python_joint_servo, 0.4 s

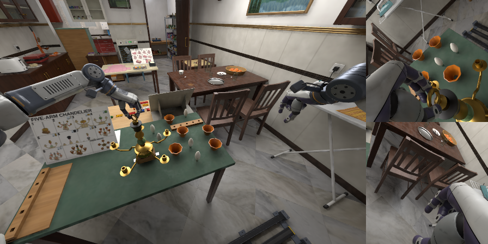R joints 100 80 -82 110 70 -73 41, 542 -417 1178, 9 -2 -100, 98 -17 9, 26, tips 15 18 124, 15 76 125, 7 43 74, -10 40 66, -21 39 59. L joints 101 48 -97 73 127 -71 -58, 616 242 1121, 1 0 -100, -21 98 -1, 14, tips 21 -30 125, 22 -63 126, 6 -56 123, -10 -40 64, -21 -39 58. Torso joints 757. Base. Head 0 40. Camera 136 1 1478, 77 0 -64, 0 -100 0
right.servo_j([1.745, 1.398, -1.435, 1.928, 1.229, -1.282, 0.723])
right.gripper.move(0.026)
right.move_thumb(0.015, 0.018, 0.124)
right.move_index(0.015, 0.076, 0.125)
right.move_middle(0.007, 0.043, 0.074)
right.move_ring(-0.010, 0.040, 0.066)
right.move_little(-0.021, 0.039, 0.059)
left.servo_j([1.756, 0.838, -1.699, 1.281, 2.221, -1.232, -1.009])
left.gripper.move(0.014)
left.move_thumb(0.021, -0.030, 0.125)
left.move_index(0.022, -0.063, 0.126)
left.move_middle(0.006, -0.056, 0.123)
left.move_ring(-0.010, -0.040, 0.064)
left.move_little(-0.021, -0.039, 0.058)
torso.move(0.757)
base.move(0.000, 0.000, 0.000)
head.move(-0.002, 0.693)

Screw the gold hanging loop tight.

right.servo_j([1.745, 1.398, -1.435, 1.929, 1.229, -1.283, 0.724])
right.gripper.move(0.027)
right.move_index(0.015, 0.076, 0.126)
right.move_ring(-0.010, 0.041, 0.066)
right.move_little(-0.022, 0.039, 0.060)
left.servo_j([1.756, 0.837, -1.699, 1.280, 2.222, -1.237, -1.014])
left.gripper.move(0.033)
left.move_thumb(0.018, -0.020, 0.125)
left.move_index(0.023, -0.074, 0.125)
left.move_middle(0.006, -0.071, 0.125)
left.move_ring(-0.010, -0.040, 0.065)
left.move_little(-0.021, -0.039, 0.059)
